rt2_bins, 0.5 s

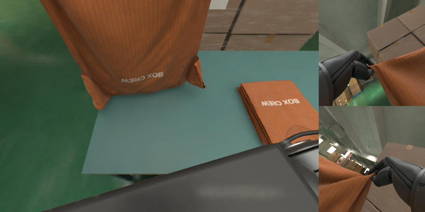R 556 -264 603, 71 48 -51, 49 18 85, 0, tips 7 44 100, 19 44 105, 2 50 107, -10 40 103, -23 42 92. L 559 144 601, 66 -54 -52, -48 22 -85, 0, tips 13 -44 100, 18 -52 106, 2 -44 104, -11 -42 103, -23 -43 92. Base. Head -15 58. Camera 120 -18 594, 51 -14 -85, -26 -97 0

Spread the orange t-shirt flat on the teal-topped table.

0 128 128 138 128 128 128 255 128 128 128 128 128 128 128 128 128 128 128 128 128 128 128 128 128 138 128 128 128 255 128 128 128 128 128 128 128 128 128 128 128 128 128 128 128 128 128 128 128 128
